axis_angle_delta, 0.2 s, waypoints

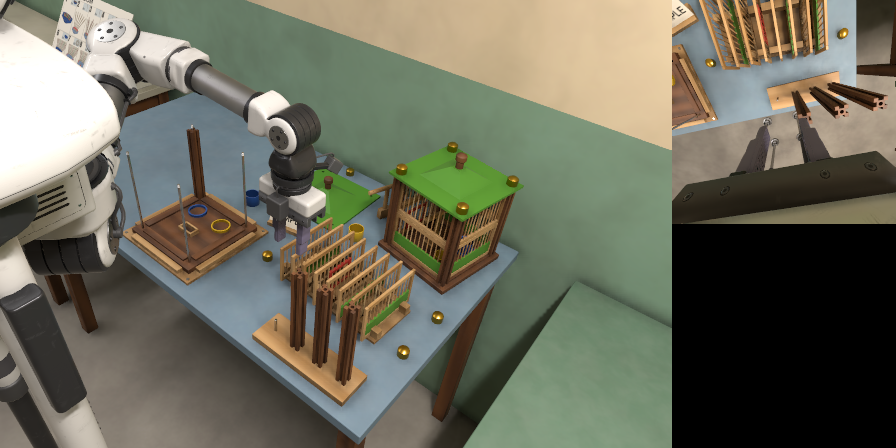R 544 -130 273, 0 1 -100, 0 -100 -1, 42. Base. Camera 13 -609 889, 63 46 -63, 63 -78 7

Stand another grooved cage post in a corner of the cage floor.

position: -1.0 -2.9 -1.3; rotation: -0.97 0.17 -0.20 0.2
base: 0.0 0.0 0.0
